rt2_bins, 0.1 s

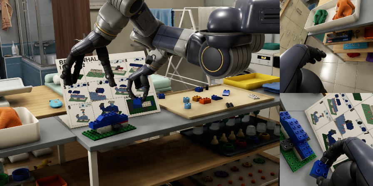R 474 -130 121, 0 0 -100, 100 -3 0, 26, tips 15 25 124, 24 66 125, 7 67 125, -10 43 56, -22 42 51. L 401 333 292, 0 0 -100, -100 0 0, 96, tips 15 12 123, 21 -106 124, 4 -106 125, -13 -107 122, -28 -104 102. Base. Camera -71 1100 487, 39 -89 -25, -92 -39 -3

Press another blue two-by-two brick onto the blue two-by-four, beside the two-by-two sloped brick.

0 138 144 129 128 128 117 227 128 128 128 128 128 128 128 128 128 128 128 128 128 128 128 128 128 128 128 128 128 0 128 128 128 128 128 128 128 128 128 128 128 128 128 128 128 128 128 128
